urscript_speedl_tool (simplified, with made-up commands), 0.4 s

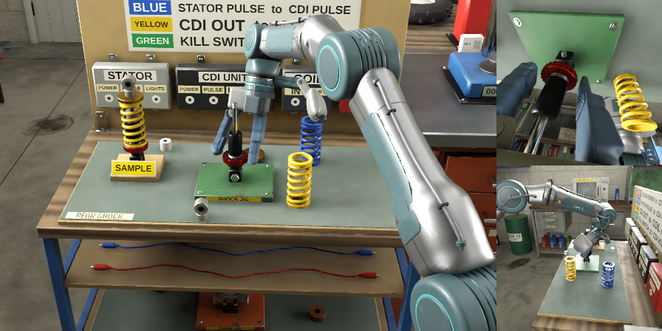R 2 687 1160, -14 91 -40, 95 1 -30, 66. Base. Camera 777, 0 52 85, 100 0 0

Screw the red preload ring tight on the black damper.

speedl(in_tool([0.034, -0.007, -0.015, -0.48, 0.00, -1.07]), a=5)
rq_move(180)
set_base([0.000, 0.000, 0.000])
